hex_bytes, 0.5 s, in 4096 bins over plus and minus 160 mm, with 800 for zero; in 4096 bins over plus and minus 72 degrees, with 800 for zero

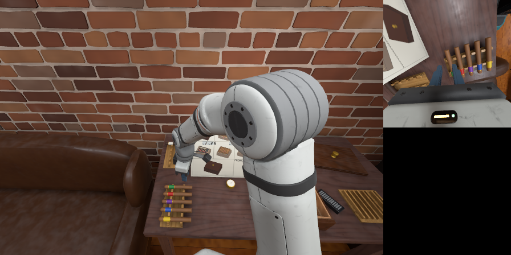R -26 599 405, 0 100 -2, -23 -2 -97, 25. Base. Camera 707, 0 64 77, 100 0 0

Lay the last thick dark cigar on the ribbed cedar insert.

44A3B180481A8146DBC6D800800800
